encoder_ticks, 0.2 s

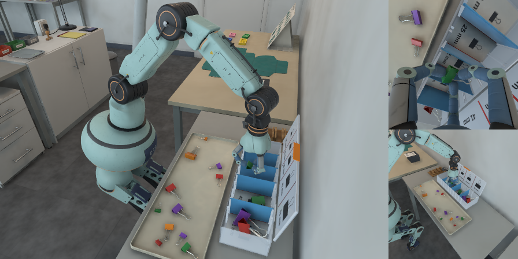R joints 23 26 90 6 54 -21, 479 -202 84, 1 0 -100, 100 -8 1, 24, tips 0 -24 133, 15 10 131, -14 9 131. Torso joints 161. Base. Camera 443 -885 714, -19 79 -59, 97 23 0
2307,2339,3071,2114,2661,1807,24,0,-24,133,15,10,131,-14,9,131,161,0,0,2048

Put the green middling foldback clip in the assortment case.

2307,2339,3069,2114,2665,1807,39,0,-30,132,23,14,132,-23,14,132,161,0,0,2048
